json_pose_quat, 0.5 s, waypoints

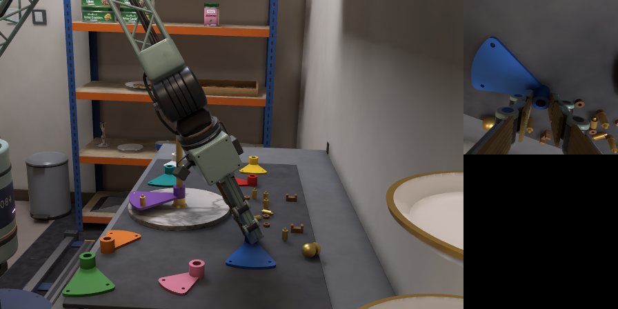R 866 -378 827, 43 18 -88, -37 93 0, 27. Base. Camera 853 -1413 1293, -3 96 -28, 100 4 3
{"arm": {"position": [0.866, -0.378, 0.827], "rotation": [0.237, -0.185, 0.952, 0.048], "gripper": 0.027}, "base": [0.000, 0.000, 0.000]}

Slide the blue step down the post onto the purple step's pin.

{"arm": {"position": [0.859, -0.371, 0.882], "rotation": [0.239, -0.177, 0.954, 0.042], "gripper": 0.000}}
